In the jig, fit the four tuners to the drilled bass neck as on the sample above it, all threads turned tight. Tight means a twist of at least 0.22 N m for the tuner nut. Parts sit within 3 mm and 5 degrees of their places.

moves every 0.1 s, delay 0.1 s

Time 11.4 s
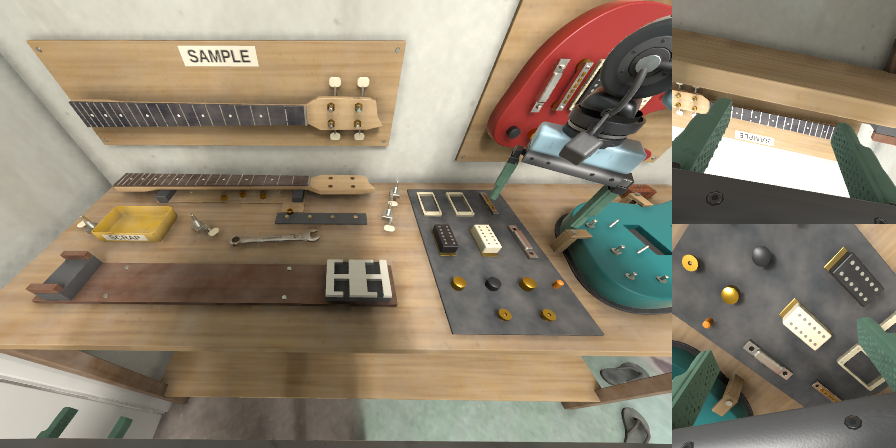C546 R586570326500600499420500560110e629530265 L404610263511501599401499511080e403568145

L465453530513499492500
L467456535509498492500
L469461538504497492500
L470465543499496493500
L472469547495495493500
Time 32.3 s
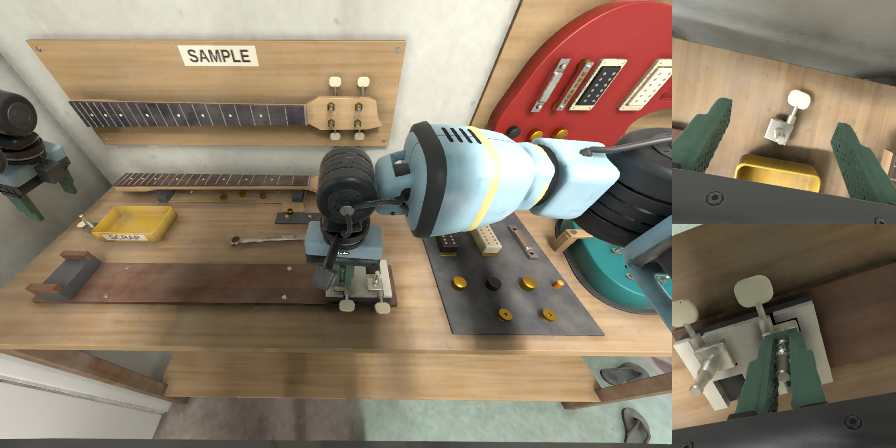C546 R503597307499600500400499510011e579537298 L341589350466594500502500600080e375538274

R500506500
R500505500
R500505500
R500504500
R500500500
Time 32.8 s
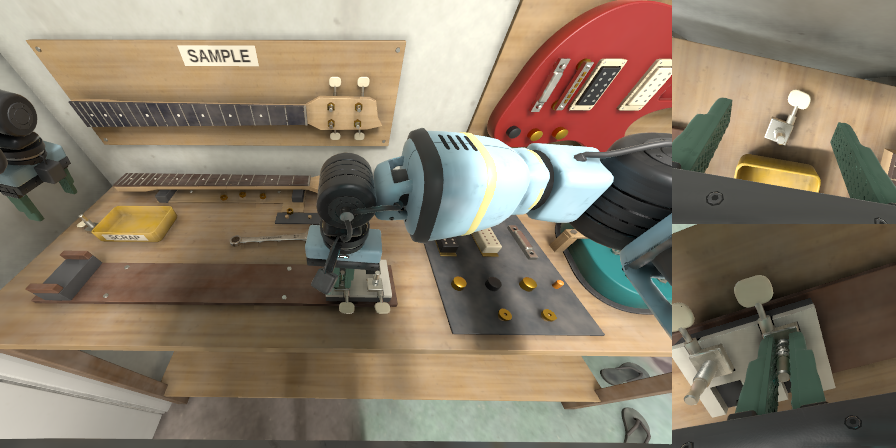C546 R503599307499600500400499510011e579538299 L341588350466594500502500600080e375539274

hold
hold
hold
hold
hold
R500500500500500500511
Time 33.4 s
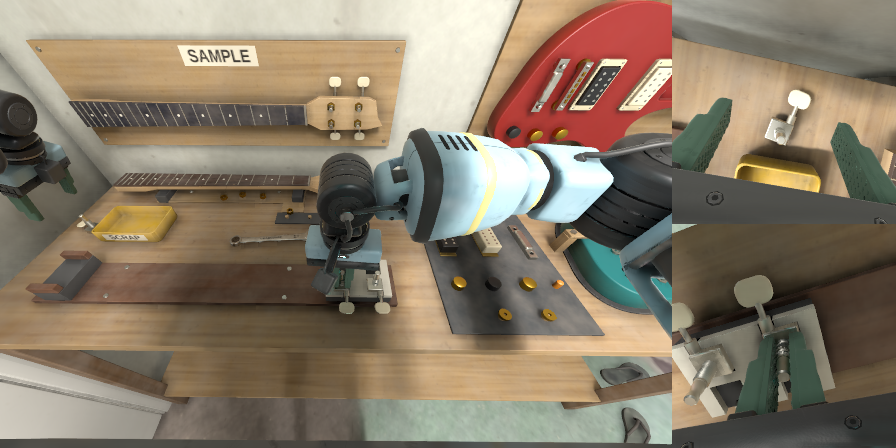C546 R503599307499600500400499509011e579538298 L341589350466594500502500600080e375538274

hold
hold
hold
R500498500 L501501500500500500486
R500489500 L504507501
R500479500 L507514501500500500462
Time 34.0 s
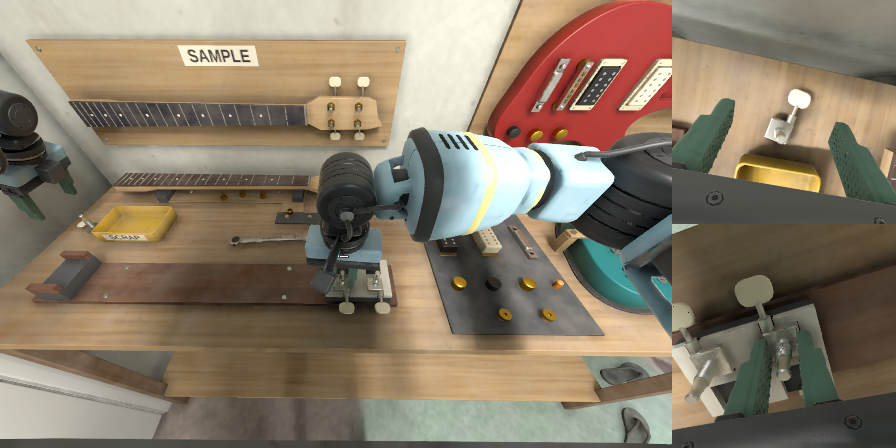C546 R503598307499600500400499510022e579538298 L342589350466594500502500600068e375539274

R500471501 L511523502
R501467501499500500500 L514530503500500500470
R503473501499501500500 L511530503
R509483502500502500500 L506525502500500500489
R524490506500505500500 L501517501
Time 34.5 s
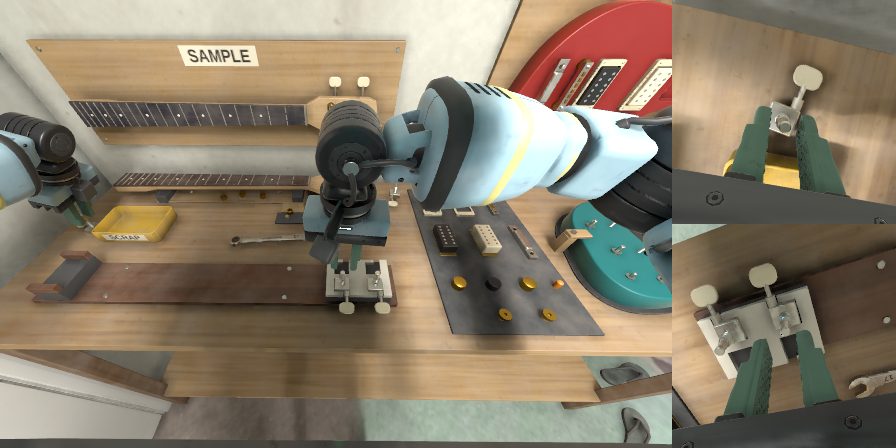C546 R504583308499600500401499510022e580531298 L347603351465594500502500600015e375544274

R540493510500507500500 L499512500
R554493513500510500500e546495483 L499508500
R562492514500511499500 L499505500
R564491515499512499500 L498505500
R564492516499512500500 L499505500500500500487
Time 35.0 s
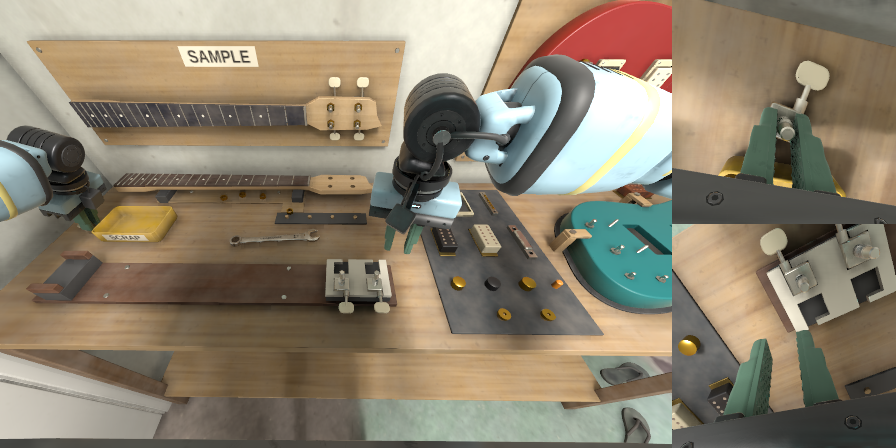C546 R529579314499600500404499526022e599529291 L347607351465594500502500600013e376547275

R564491517500512500500
R563491516500512499500
R563491516500512499500e529500472
R562492516500511499500e526500473
R556493514500510499500e520501478
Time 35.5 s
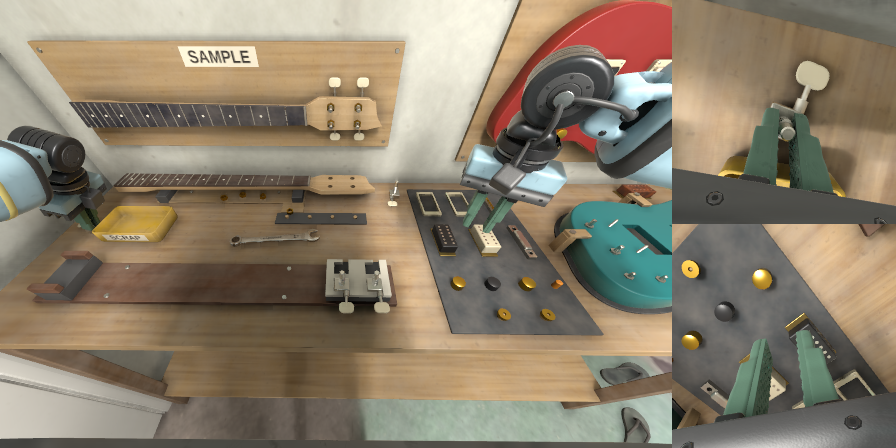C546 R565574322499600500412499548022e621531275 L347607351465594501502500600010e376547275

R548494512500509499500e514500483
R534494510500507499500
R522497506500505499500
R510499503
hold
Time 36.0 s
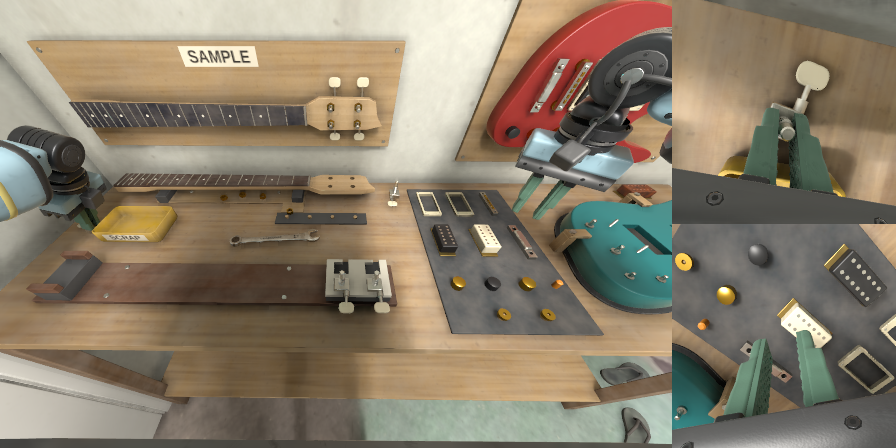C546 R585572327500600500419500559022e629531266 L347607351465594500502500600010e376547275

hold
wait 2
R498500501
R498500502
hold
hold
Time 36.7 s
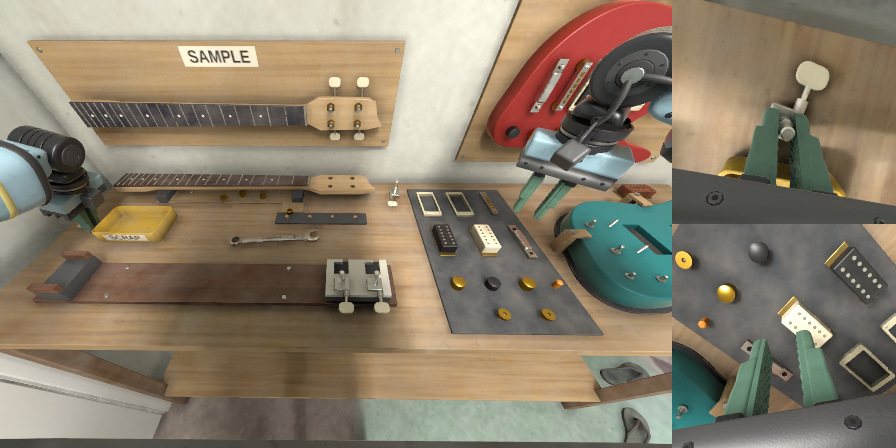C546 R584571327500600500419500559022e629531266 L347607351465594500502500600010e376547275

hold
L502496500
L506484500
L512465500
L519453498500501500500e496479496
L527453496500503499500e495478494
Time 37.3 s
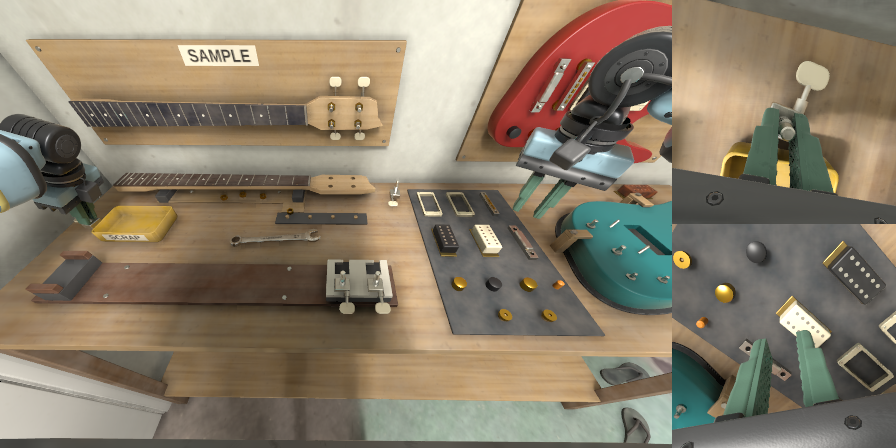C546 R585571327500600500419500559022e629531266 L351597351465594501502500600010e374541273

L536463494499506498500e495483493
L547479492498510498500e496491495
L557492489498513498500e495498493
L561499488499514497500e497500497
L563502487499515497500e500498500
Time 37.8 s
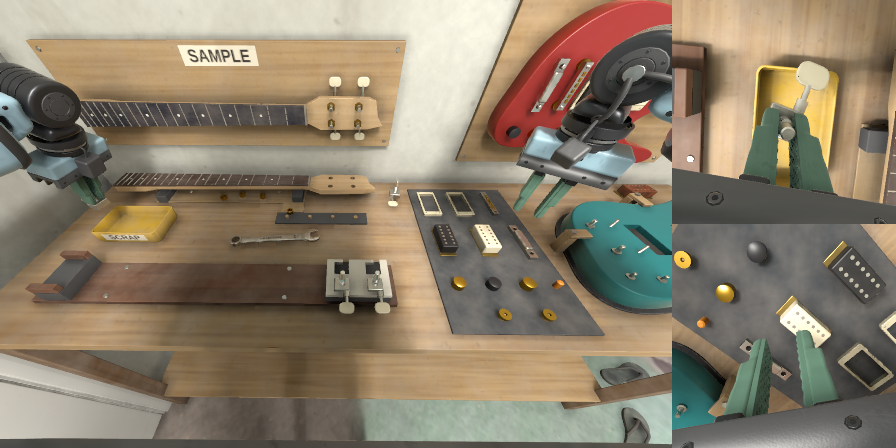C546 R585571327500600500419500559022e629531266 L375583347469595505519501598010e372536270

L563500487499515497500
L563500487499516498500
L563502487499516498500
L563501488499515498500
L564501488499515498500e517495517
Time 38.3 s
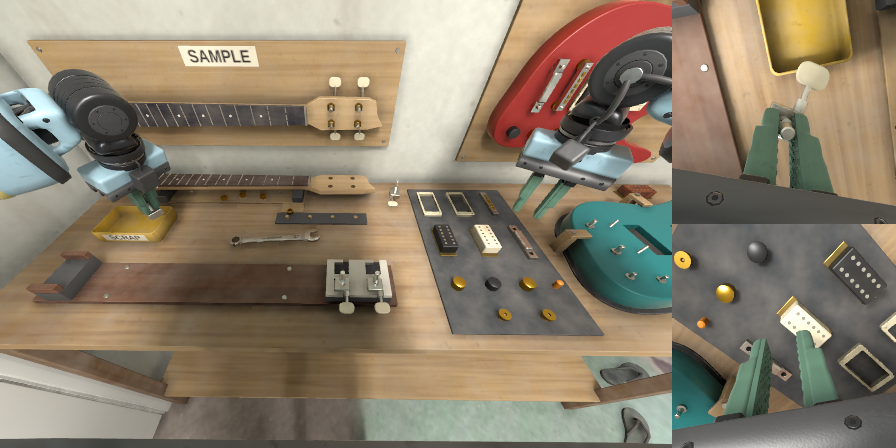C546 R585572327500600500419500559022e629531266 L409583340475596512547501589010e376536275

L564501487500516499500
L563500487500516499500
L562501487500515499500
L562499488501516499500e529498522
R500500500 L562500488501516499500e533495522
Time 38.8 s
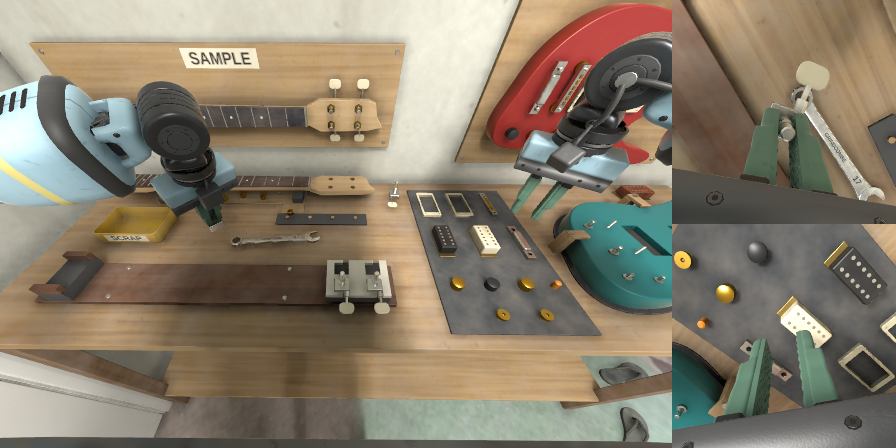C546 R585573328500600500419500559022e629532266 L441584334480596518568500573010e386536284

L562499487501515500500e538494522
L562498487501515500500
L562500487501516500500
L562501488502516500500
L562499488502515501500
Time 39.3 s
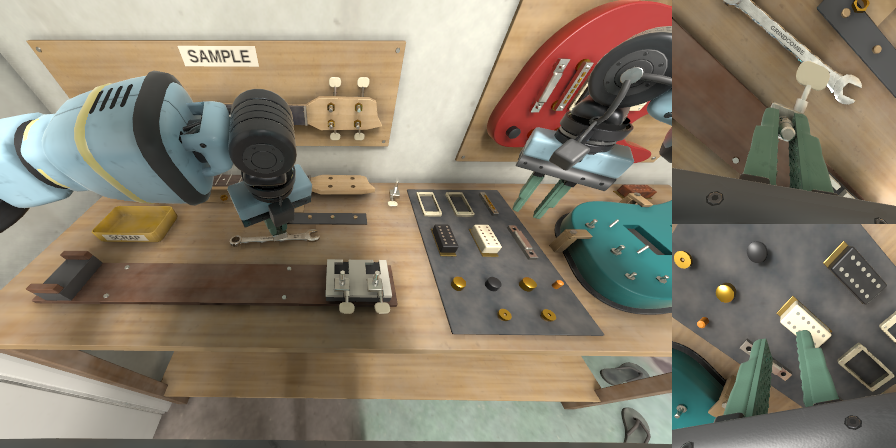C546 R585572327500600500419500559022e629531266 L475583327487596525587499550010e407533295

L561499487502515501500e550494510
L559500488502514501500
L554500489503513501500
L544505491502511501500
L533510493502509500500
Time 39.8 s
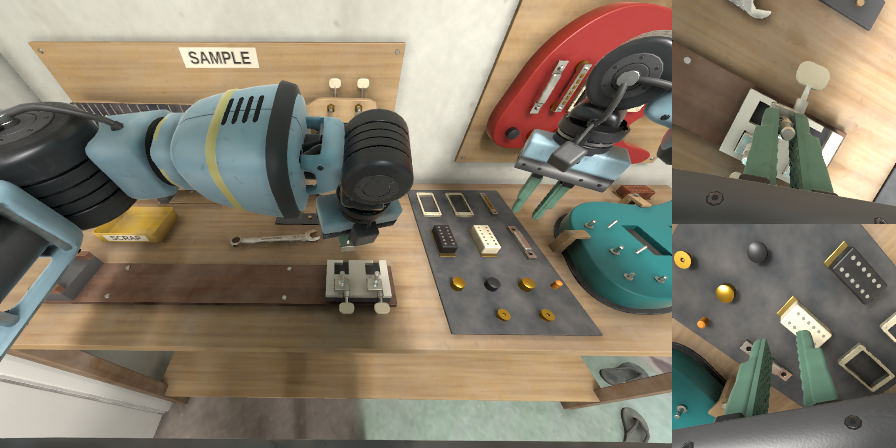C546 R585572327500600500419500559022e629532266 L507584320492595532597500524010e435532301

L521520496501506500500
L510528498
L503526500
L500519500
L500509500
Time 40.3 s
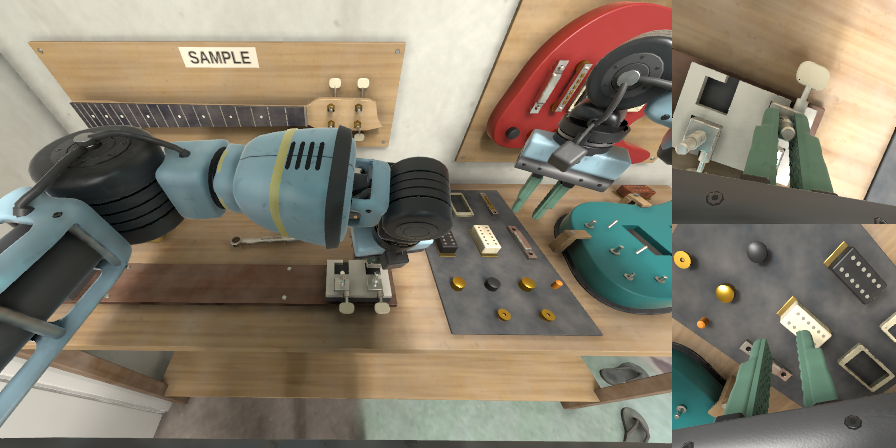C546 R585572327500600500419500559022e629531266 L518595318494594534599500516010e444538301

hold
L500500500
hold
L500500499
hold
L501499498
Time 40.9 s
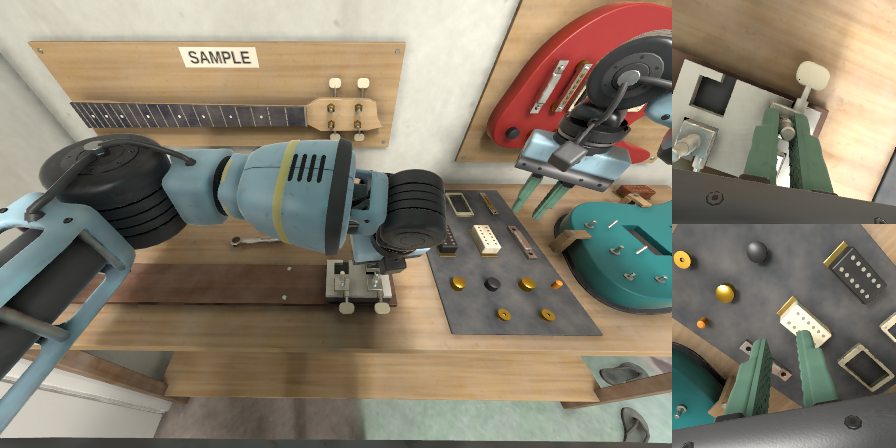C546 R585572327500600500419500559022e629531266 L518597318494594534599500516010e444540301

L501499498
hold
L500502500
L500504500
L500504500
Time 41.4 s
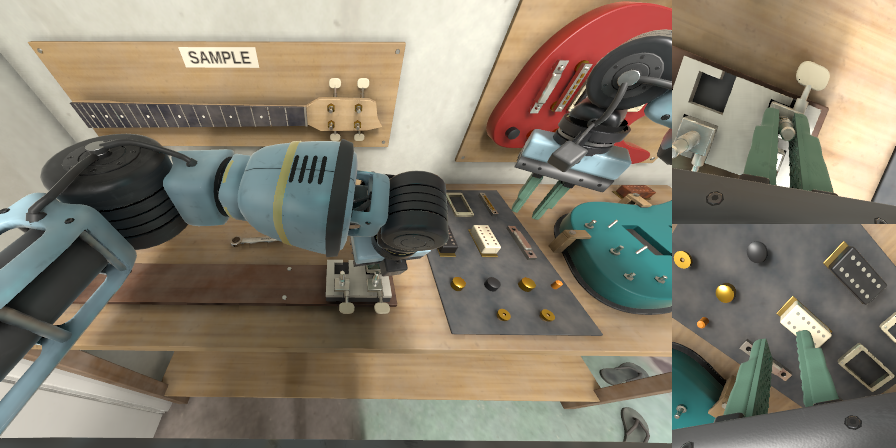C546 R585572327500600500419500559022e629531266 L518598318494594534599500516010e444540301

L500504500
L500504500e502498500
L500504500
L500504500
L500504500
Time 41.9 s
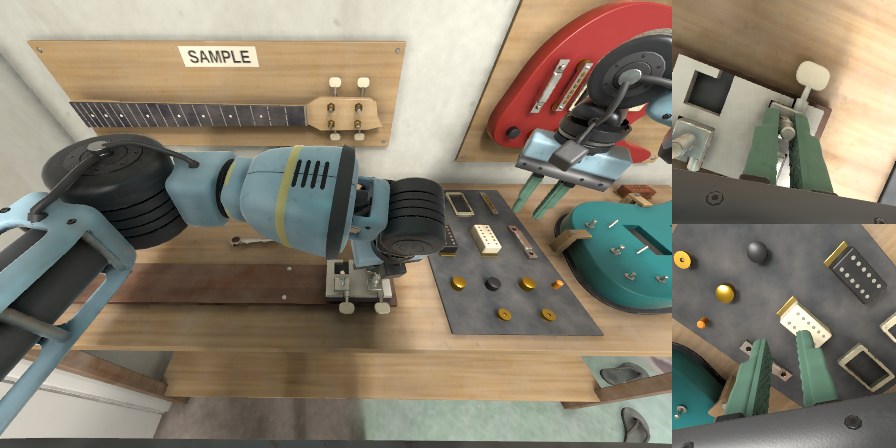C546 R585572327500600500419500559022e629531266 L518599317494594534599500516010e445540301

L500500500
hold
hold
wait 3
L500500500500500500511
hold
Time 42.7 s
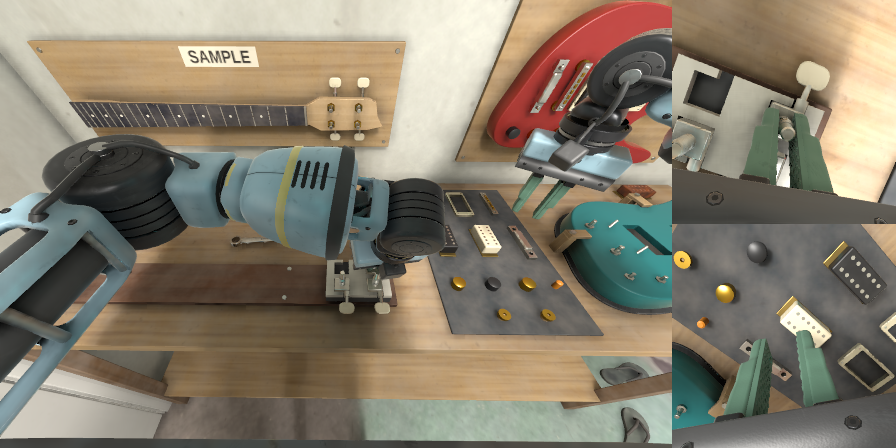C546 R585572327500600500419500559022e629531266 L518599317494594534599500516015e445540301

hold
hold
R500500500500500500506
R495501505501499500500 L500492500
R489504511502497499522 L500482500
R479507521505494499500 L500472500
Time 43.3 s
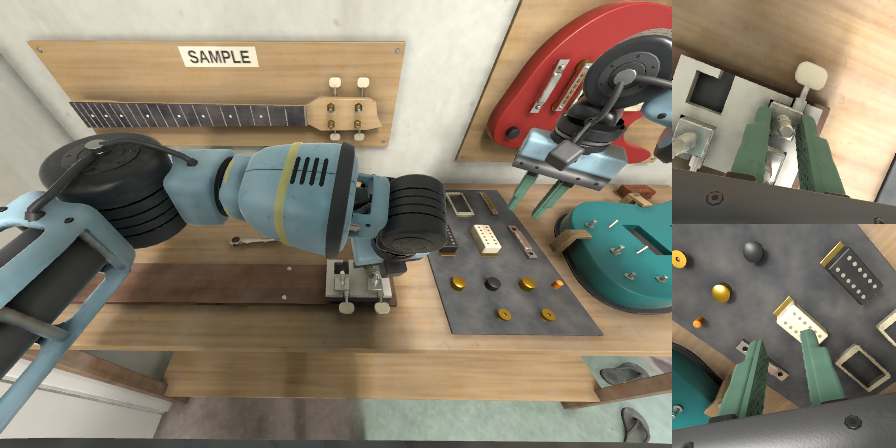C546 R583572329500600501418500558035e628531267 L518597317494594534599500516021e444539301

R468510531507491498520 L499466500
R462512538508490497500 L498471501500499500500
R458514542509489497523 L496480503500498500508
R457514543509488497500 L486490511501494498500
R457514543510488496500 L473496520501489495519
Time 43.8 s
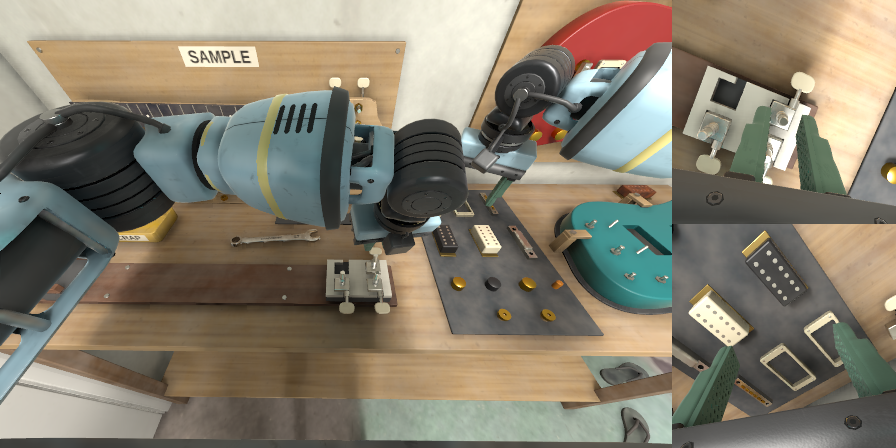C546 R562579350504599516408497540081e611533284 L515583319494594534598499520029e441532300

R458517542510489496500e459502526 L460500529502483492500
R459521540509490496500e458505523 L451501535502480491512
R465523535508491496500 L447501539502478491500
R473526527506492497500 L447501539502478491511e453505492
R482522519504495498500 L447501539502478490500e457504490
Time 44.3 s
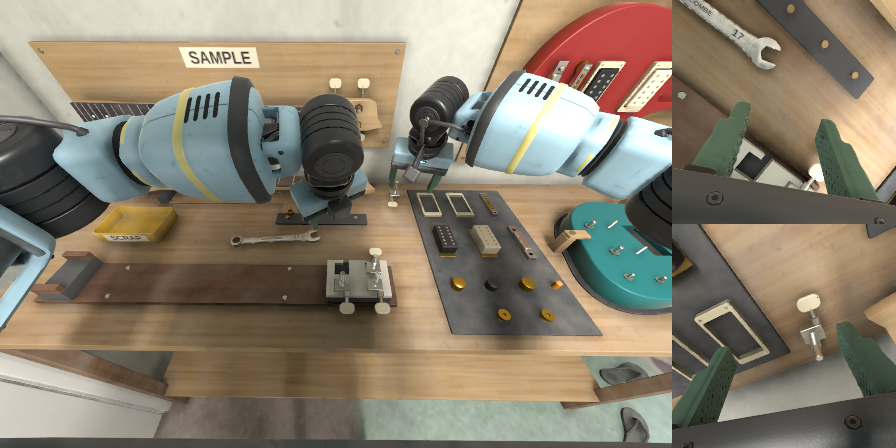C546 R542591369506595531403499523081e590538295 L490583338496593536583483554064e418535299

R489516512503497498500 L447500539502478490511
R494508506 L447500539502478490500
R498504502501499500500 L447501538502478491510
L447500539502478491500
L448500539502478490500
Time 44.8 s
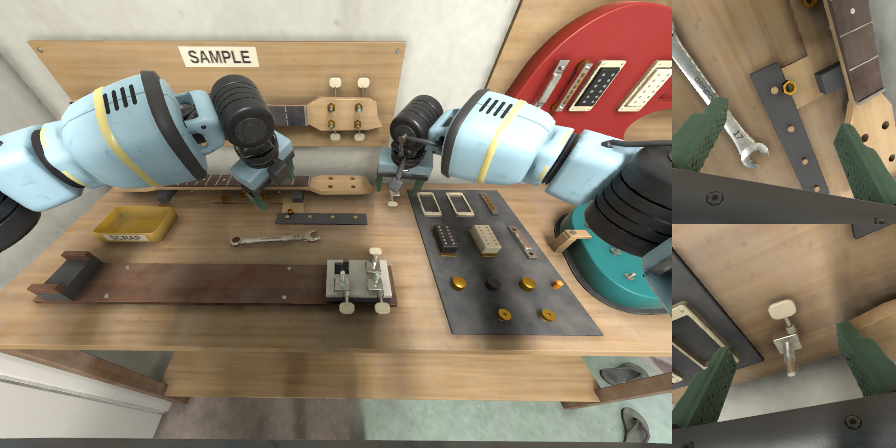C546 R539595373507594534402500520081e586540297 L463583358498593537553469579085e402538294

L448502538502478490500
L447503538502478490500e489504494
L452508535502480491500e495504498
L460512530502484492500
L471514522501488494500
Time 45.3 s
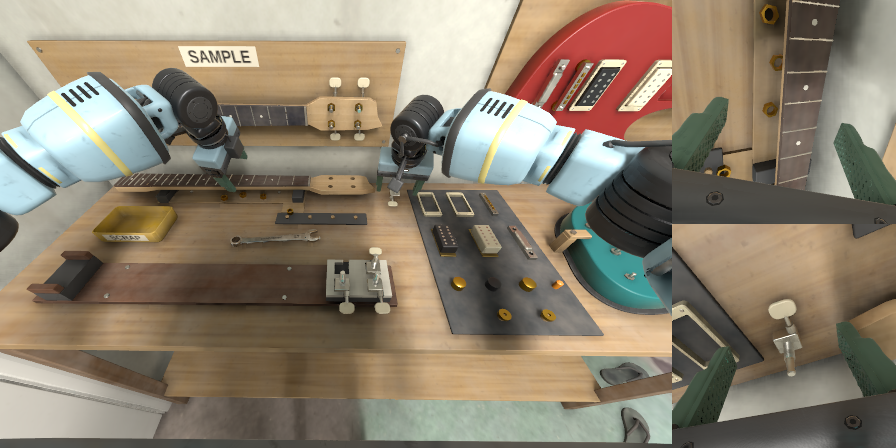C546 R539595373507594534402500520081e586540297 L435586377500592539512461591085e395542290

L481511514501492496500
L491507507501496498500
hold
hold
hold
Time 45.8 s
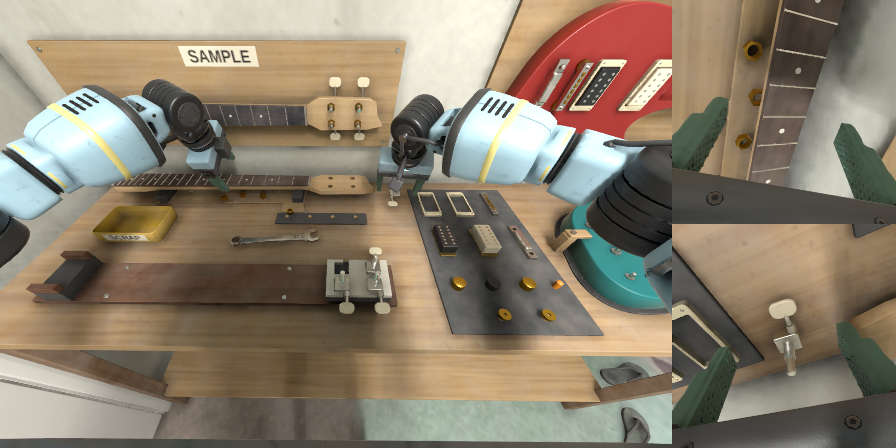C546 R539595373507594534402500520081e586540297 L428590383501591541500459591085e396545291

hold
hold
R501500499
hold
hold
hold
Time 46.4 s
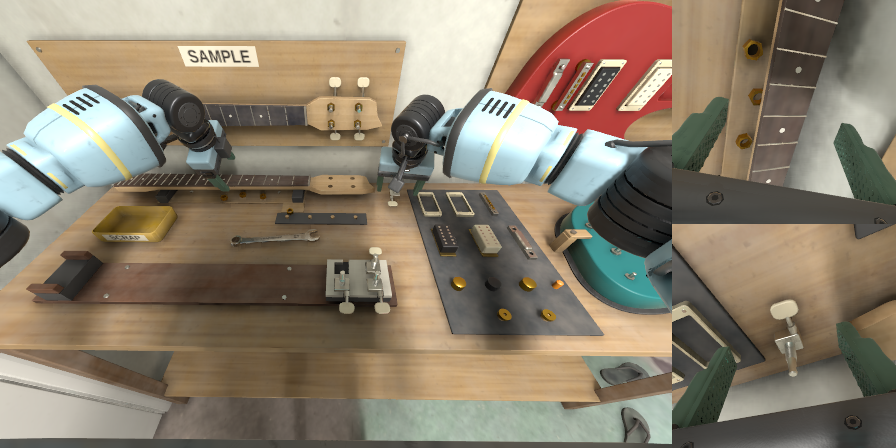C546 R539595373507594534402500520081e586540297 L428590383500591541500459591085e396545291

R503505510500500500478
R505510520500500500460
R506515526500500500460
R506517529500500500460
R505517522500500500466
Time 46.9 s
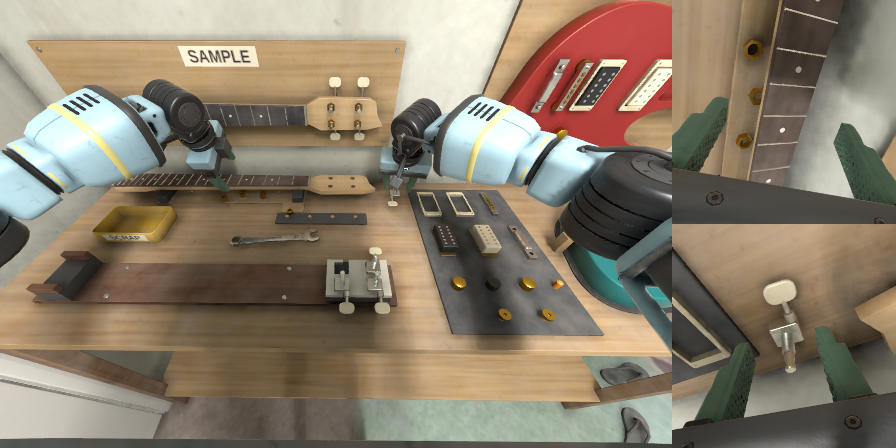C546 R541600381507594533402500520042e581543298 L428590383500591541500459591085e396545290

R502515513501500500478
R501512506
R501508503
hold
hold
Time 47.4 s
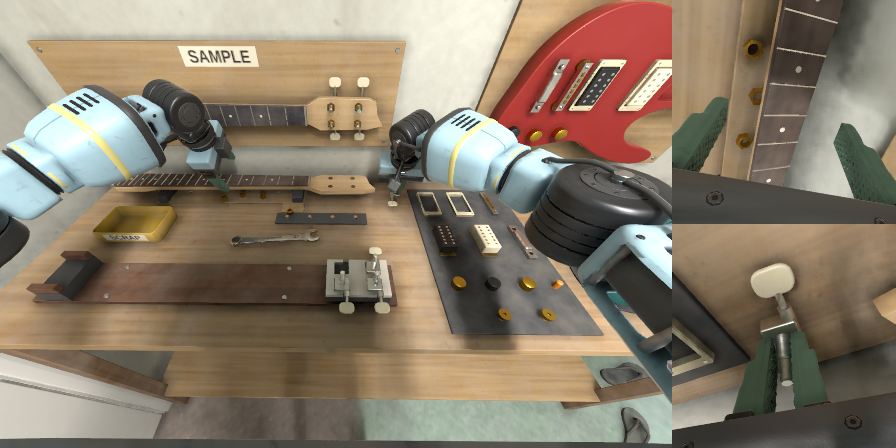C546 R542606387506594534402500520013e573547300 L428590383500591541500459591085e396545291

R500503500499500500487
hold
hold
L500500501
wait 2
R500493496
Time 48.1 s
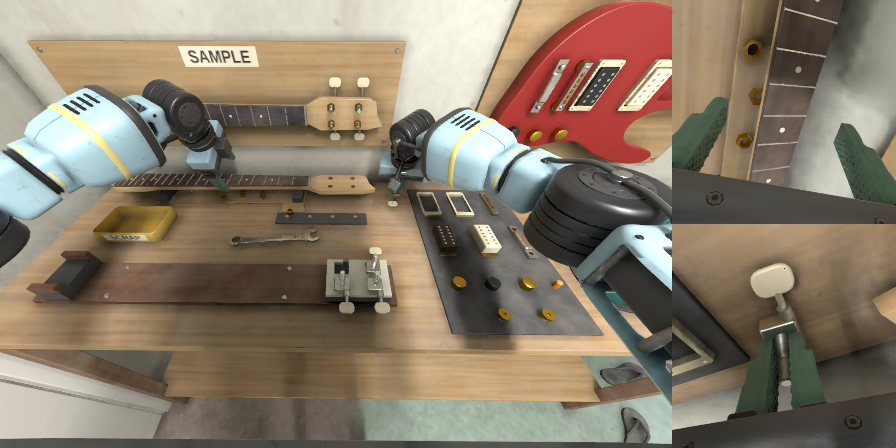C546 R542606387506594534402500520011e572547300 L428590383500591541500459591085e396545291

R499481492
R498463488500501500500
R496453483
R494454480499505502500
R492466479498512504500
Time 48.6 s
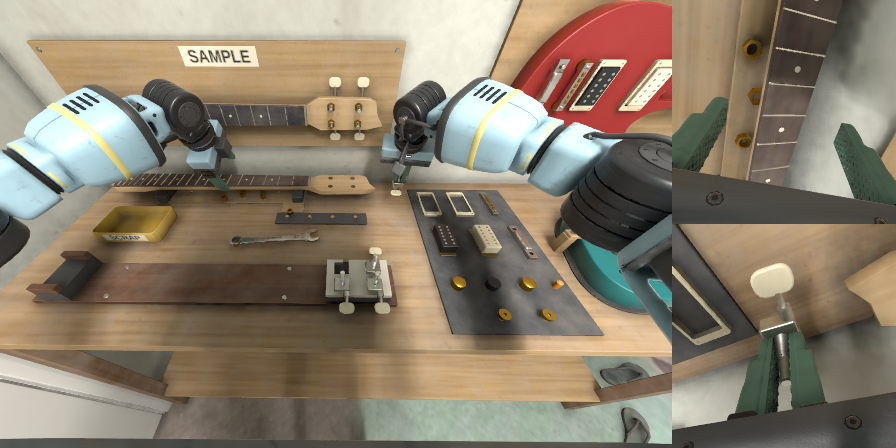C546 R541589381507594534402499521011e579540299 L428590383500591541500459591085e396545291

R489481478496521507500
R486492477495528510500
R485498475494533511500
R484500474494536510500
R484501474493537509500
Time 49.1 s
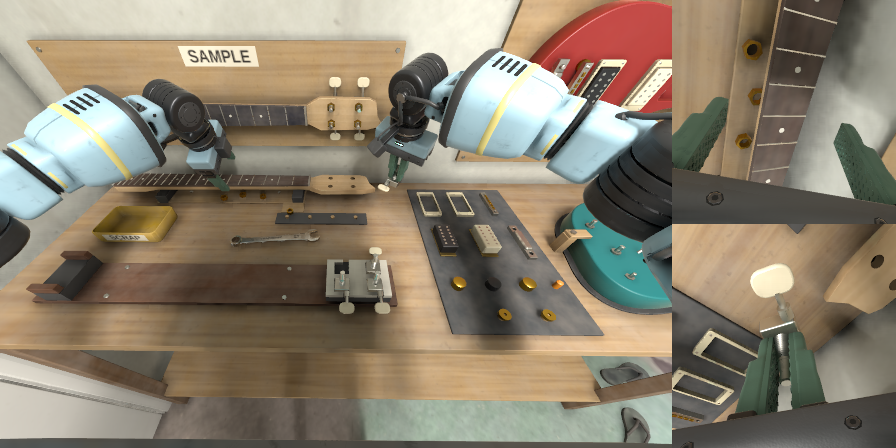C546 R533582366505598521429488570011e582534298 L428590383500591541500459591085e396545291

R484501474493536508500
R483501474493537507500
R483500474493537506500e496498501
R484500474493537504500
R484500474493538503500
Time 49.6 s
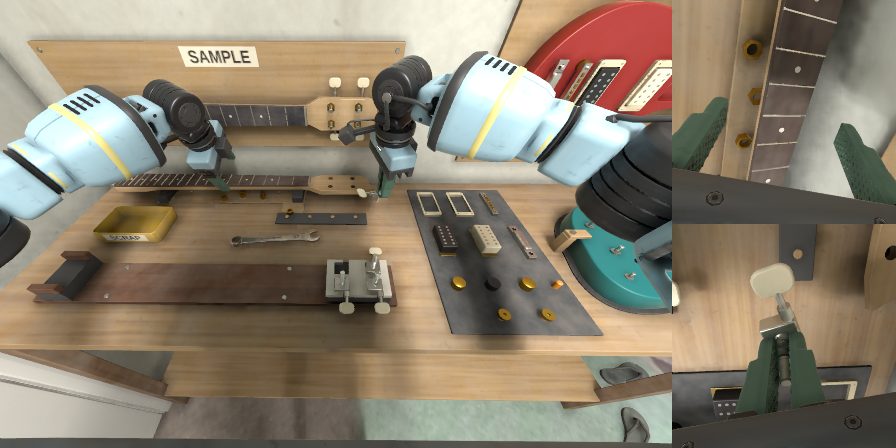C546 R525583354502600507485494599011e581535298 L428590383500591541500459591085e396545291

R484501474492538502500
R484500474492538501500
R484500473492538500500
R484499473491538499500
R484499474491538497500
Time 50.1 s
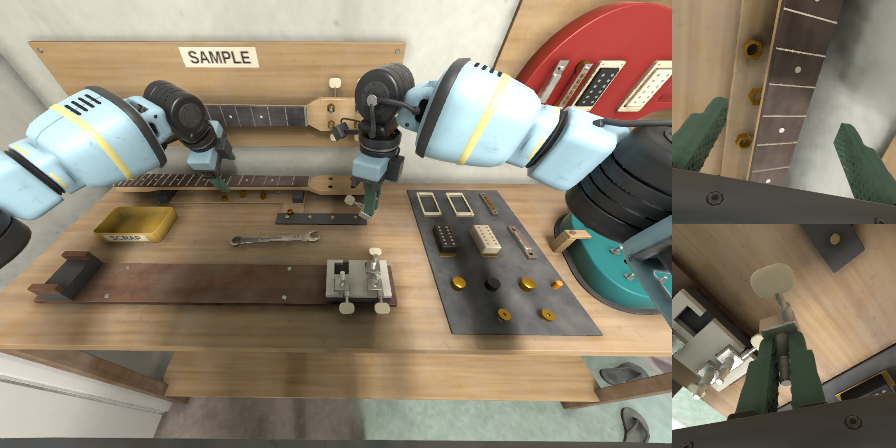C546 R517583339500600491553508584011e579536298 L428590383500591541500459591085e396545291

R483500475491538496500
R484500474491537495500e495498501
R484499474491536494500e494495501
R484499475491535492500e492497501
R485499477492533492500
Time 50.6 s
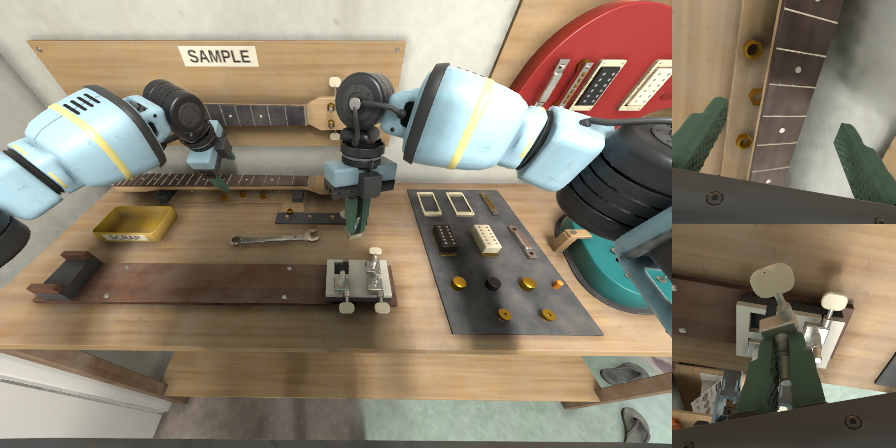C546 R507582324497596474597509523011e575535299 L428590383500591541500459591085e396545291

R488504480493528493500
R491508485494521494500
R495519490496513496500
R497529495498507498500
R499528499499503499500
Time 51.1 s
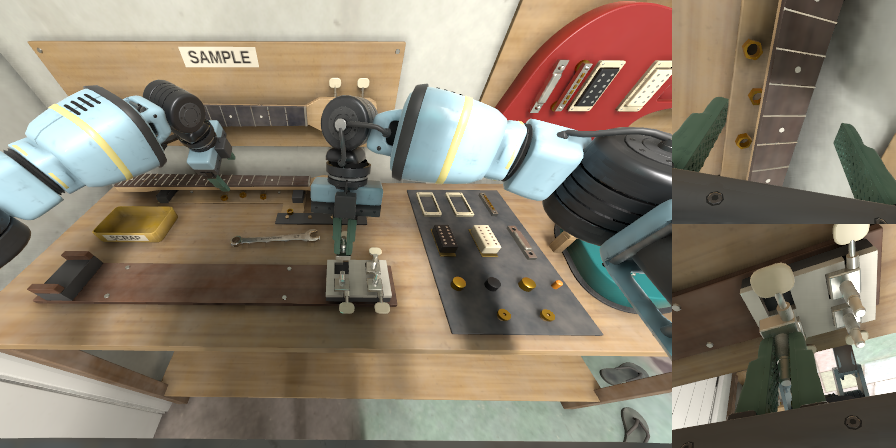C546 R503590316496594466599500488011e573539300 L428590383500591541500459591085e396545291

R500520500500501500500
R500510500
hold
R500500500
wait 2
R499499499
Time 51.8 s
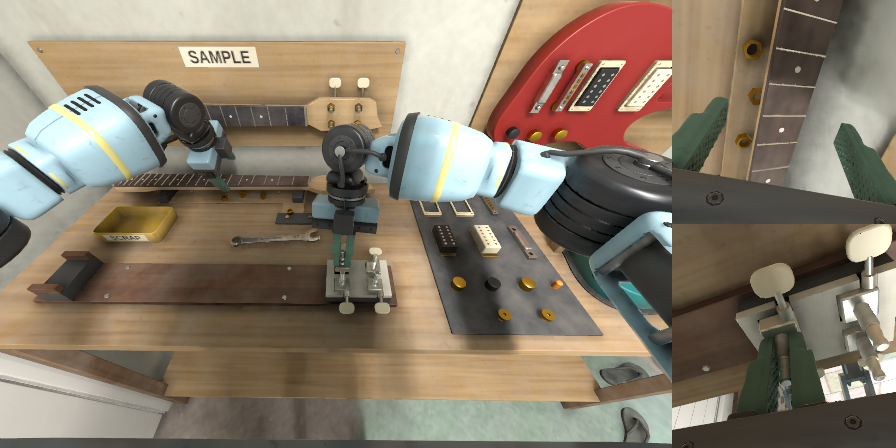C546 R503596316495594466599500487011e573542300 L428590383500591541500459591085e396545291

R499499498
hold
R500500499
R500502500
R500504500
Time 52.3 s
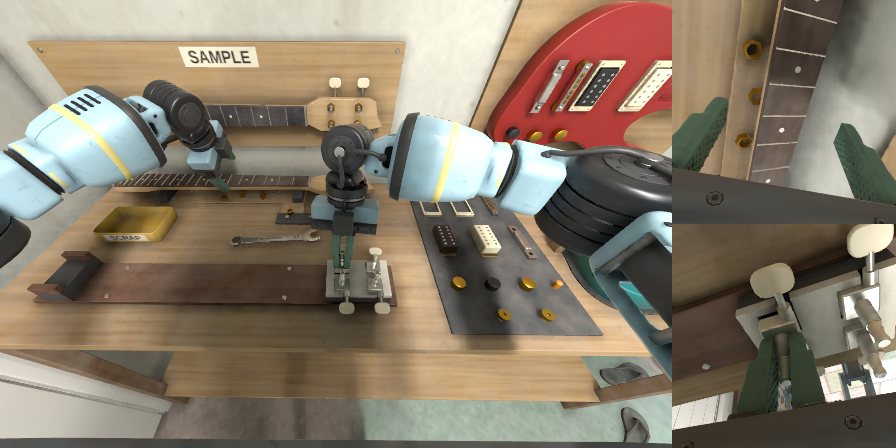C546 R502596316495594466599500487011e573542300 L428590383500591541500459591085e396545291

R500505500
R500505500
R500505500
R500505500
hold
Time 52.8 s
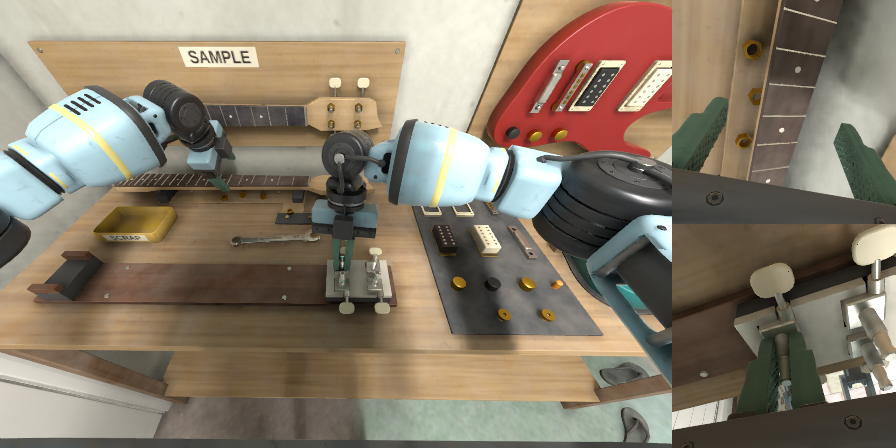C546 R502598316496594466599500487011e573544300 L428590383500591541500459591085e396545291

R500500500
hold
hold
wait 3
R500500500500500500511
hold
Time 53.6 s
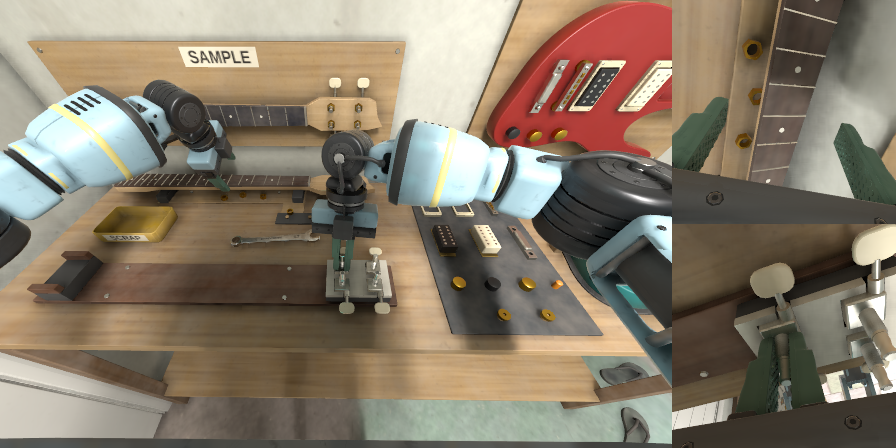C546 R502598316496594466599500487011e573544300 L428590383500591541500459591085e396545291

hold
hold
R500498500 L499502501500500500492
R500490500 L496508504
R499480500 L494516508500500500490
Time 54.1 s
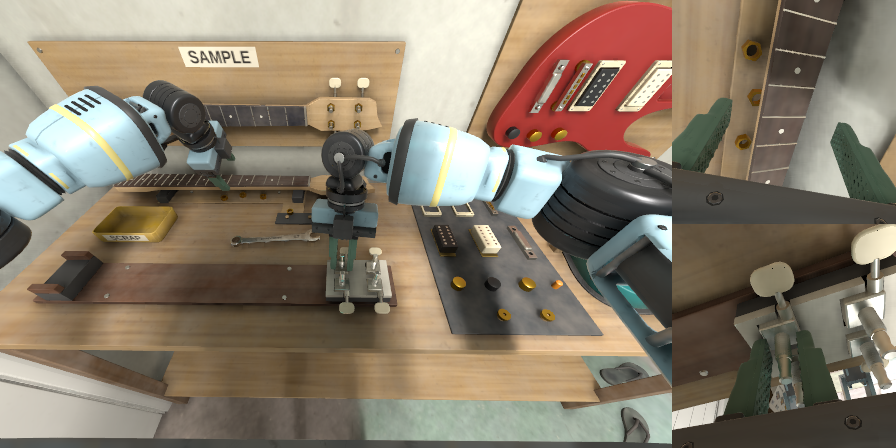C546 R502598316496594466599500487022e573544300 L428591383500591541500459591077e396545291

R499471500 L493522511
R500469500500500500505 L493523513
R501474500501500500500 L496522511
R503482499503499500540 L499518508
R507486497509497500540 L500512505
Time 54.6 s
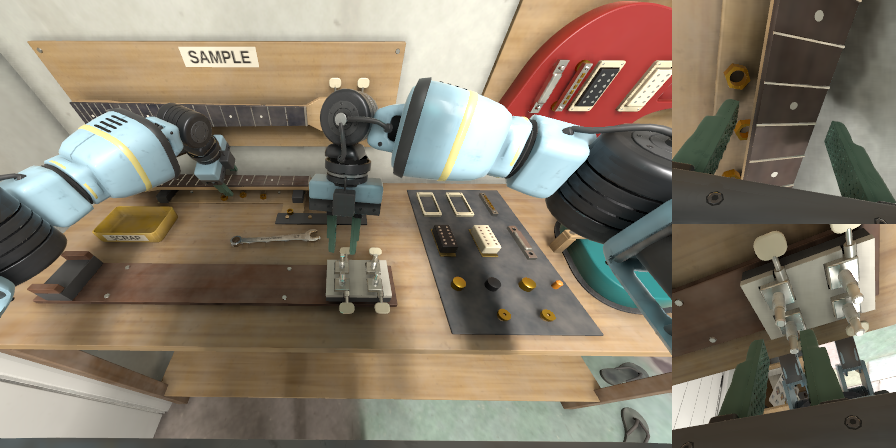C546 R503584315496595468599500487034e574537299 L425602389501591540500460591069e401550293

R512486496515495499540 L500505503
R514485496518494498540
R514486496517494498540 L500500500500500500460
R511490497513496499526 L500500500500500500460
R507493498508497499500 L500501500500500500460
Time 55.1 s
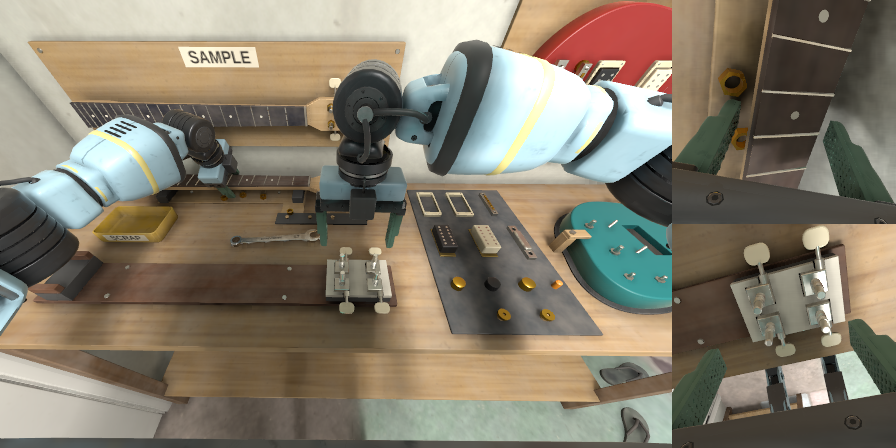C546 R509576313500600495600500497106e582528297 L425605390500591541500459591060e403552294

L500500500500500500460
R500499500501500500500 L500500500500500500490
L500500500500500500490
L500500500500500500490
hold
hold
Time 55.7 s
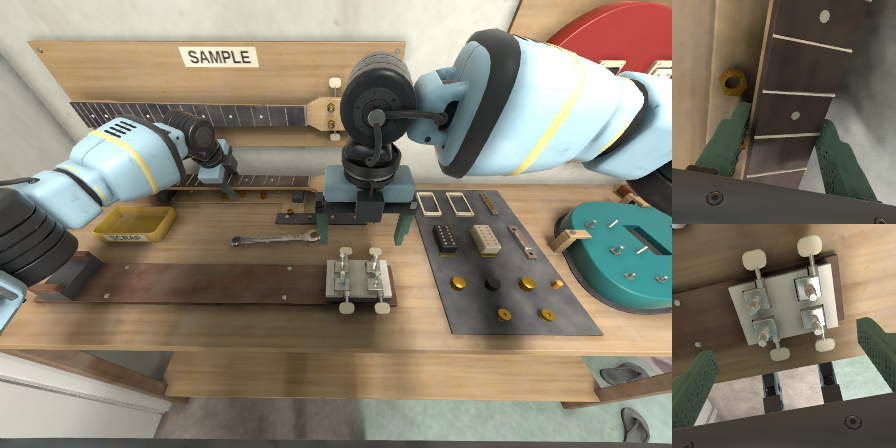C546 R510575313500600500600500498110e585526295 L425605390500591541500459591051e403552294

L500493497
L500484492500500499500
L501476487500500498500
L502472481
L502474472e472488485
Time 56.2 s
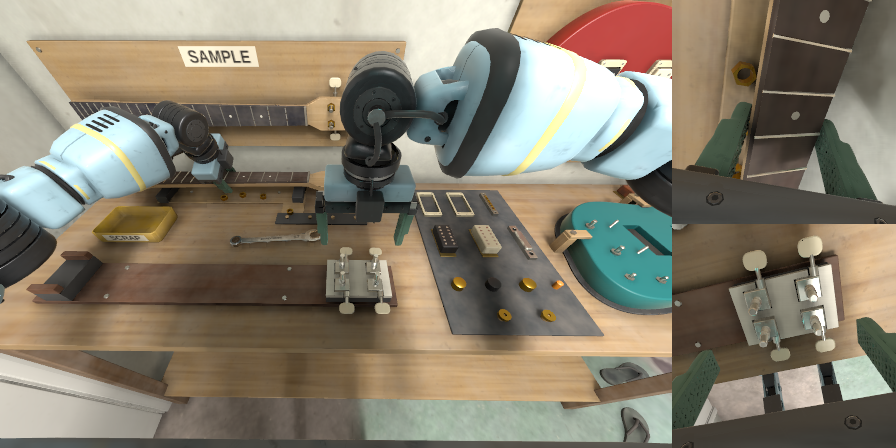C546 R510575313500600500600500498110e585526295 L425599386501592540499460592051e399550292

L502477466501501499500e468489481
L503480461e469492479
L504480457e471493478
L505483455e474494479
L504486454e475495477
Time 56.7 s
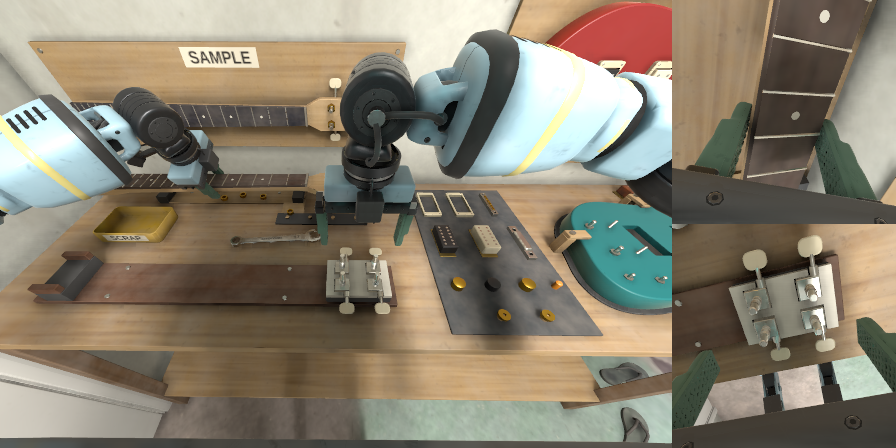C546 R510575313500600500600500498110e585526295 L427588366502591541500459591051e383545282

L504491454e477496477
L504495454e479498477
L504499452e481500477
L504498453e482499477
L505500453e484499478
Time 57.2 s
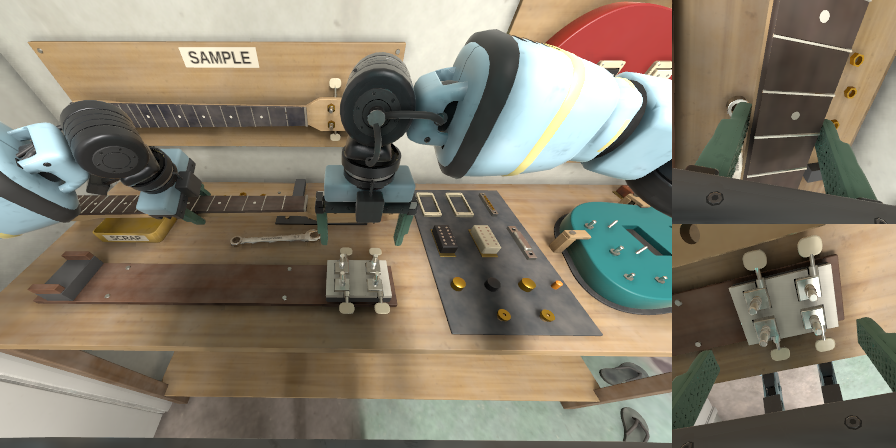C546 R510575313500600500600500498110e585526295 L429586338502591541500459591051e369544267

L504501454e486499479
L504500456e488498480
L504500459
L503499469
L502500480
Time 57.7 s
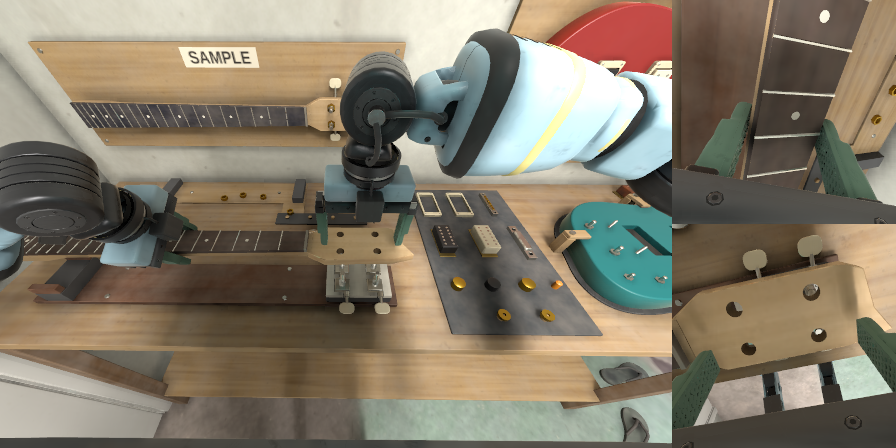C546 R510575313500600500600500498110e585526296 L431587316502591541500459591051e363544257

L501498491
L500498497
hold
hold
L501501502500499501500
L502505504500499502500
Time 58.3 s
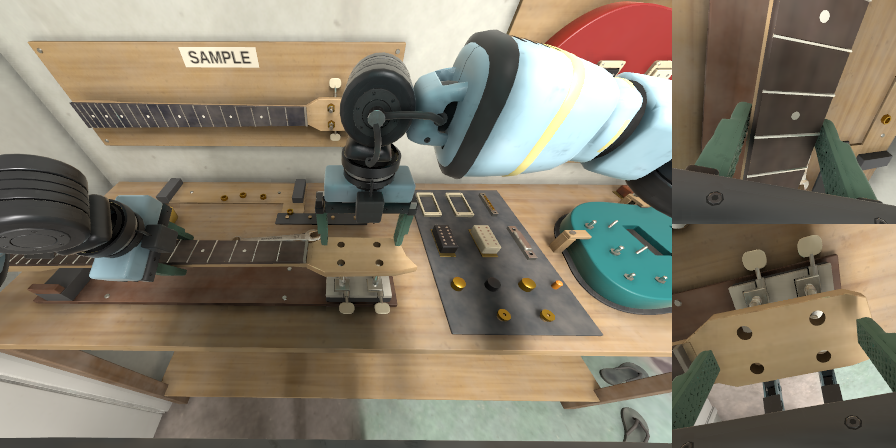C546 R510575313500600500600500498110e585526295 L431587314502591541500459591051e362544256

L502509503
L501511500500501500500
L500511499
L500509499
L500504499
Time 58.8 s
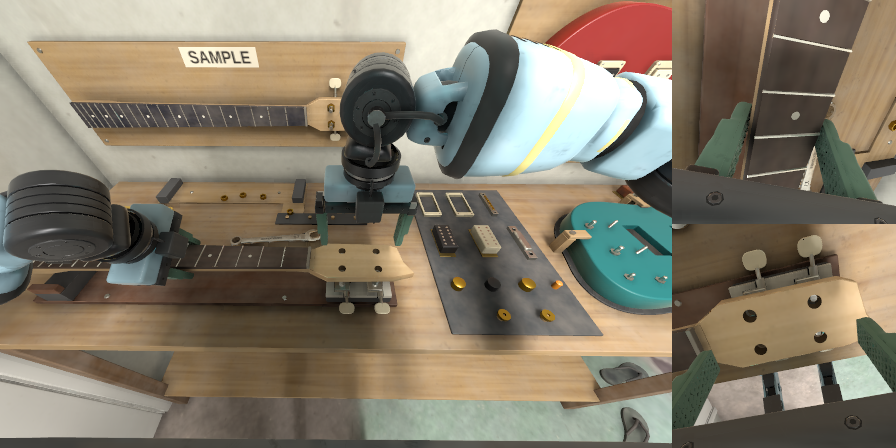C546 R510575313500600500600500498110e585526295 L432592315501591541501459591051e363546257

hold
hold
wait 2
L501499500
L501501499
L500503499
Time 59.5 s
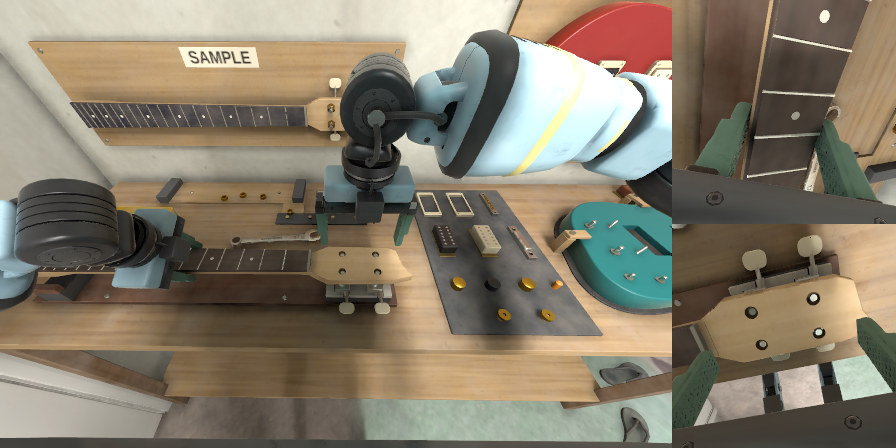C546 R510575313500600500600500498110e585526295 L432594315501591541500459591051e363547257

L500503499
L500504499
L501504499
L501503500
L500503500
